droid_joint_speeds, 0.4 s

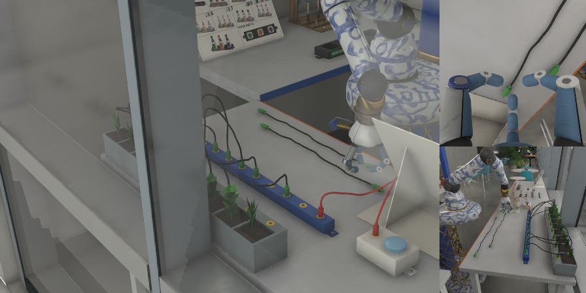R joints 4 52 48 115 119 -47 85, 404 215 50, 0 -7 -100, -100 3 -1, 36, tips 0 -26 132, 22 13 132, -23 13 133. Torso joints 576. Base. Camera 1644 1354 1013, -50 -73 -47, -81 59 -5

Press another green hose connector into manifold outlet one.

[-0.04, 0.03, -0.03, -0.01, -0.03, 0.02, 0.04, 0.75, 0.000, 0.000, 0.000, 0.000, 0.000, 0.000, 0.000, 0.000, 0.000, 0.000, 0.000, 0.000, 0.000]
